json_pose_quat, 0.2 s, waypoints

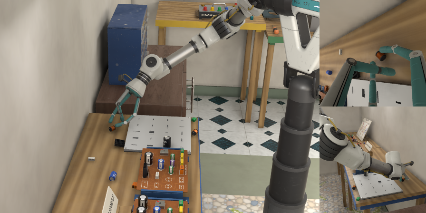R 396 -617 33, 75 -1 -66, -66 0 -75, 50, tips 0 46 164, 21 12 199, -21 12 200. Base. Camera 1498 844 1033, -61 -65 -45, -74 67 2
{"arm": {"position": [0.396, -0.617, 0.033], "rotation": [0.288, -0.642, 0.647, -0.292], "gripper": 0.050, "thumb": [0.000, 0.046, 0.164], "index": [0.021, 0.012, 0.199], "middle": [-0.021, 0.012, 0.200]}, "base": [0.000, 0.000, 0.000]}

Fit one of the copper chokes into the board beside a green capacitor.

{"arm": {"position": [0.397, -0.617, 0.033], "index": [0.022, 0.012, 0.199]}}
